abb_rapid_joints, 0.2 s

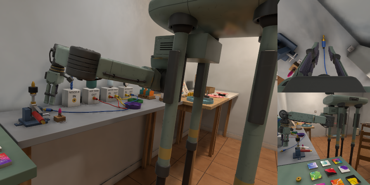R joints -81 96 82 100 91 91 118, 699 282 63, 13 11 -98, 67 -75 0, 30. Torso joints 618. Base. Camera -146 640 259, 61 -78 -14, -77 -63 9
MoveAbsJ [-80.5,96.4,82.4,100.2,91.1,91.3,118.3], vmax, fine, tool0;
g_MoveTo 29.6;
Set_torso [618.1];
Set_base [0.0,0.0,0.0];

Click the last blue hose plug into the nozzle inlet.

MoveAbsJ [-80.5,96.3,82.6,100.4,91.6,90.9,118.2], vmax, fine, tool0;
